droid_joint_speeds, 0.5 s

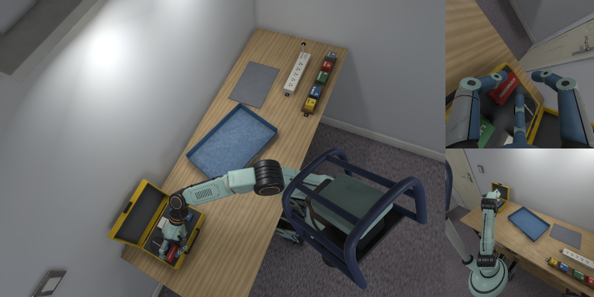R joints -31 33 71 54 51 -27, 493 502 979, -2 80 -60, 90 27 33, 48, tips 0 -32 147, 27 16 147, -28 16 147. Torso joints 145. Base. Camera 123 391 2085, 30 -33 -90, -89 -44 -14

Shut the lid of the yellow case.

[0.01, 0.02, -0.02, 0.00, 0.02, 0.01, 0.66, 0.000, 0.000, 0.000, 0.002, 0.000, 0.001, 0.000, 0.000, 0.000, 0.070, 0.000, 0.000, 0.000]
